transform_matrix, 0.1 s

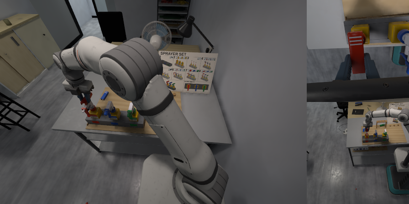R 357 552 1012, -6 12 -99, 2 -99 -12, 24. Base. Camera -1 157 1489, 62 7 -78, 11 -99 0
matrix: 0.998 0.017 -0.060 0.357 0.024 -0.993 0.116 0.552 -0.057 -0.118 -0.991 1.012; gripper: 0.024
base: 0.000 0.000 0.000

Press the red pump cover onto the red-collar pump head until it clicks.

matrix: 0.998 0.017 -0.061 0.356 0.024 -0.993 0.119 0.552 -0.059 -0.120 -0.991 1.009; gripper: 0.000
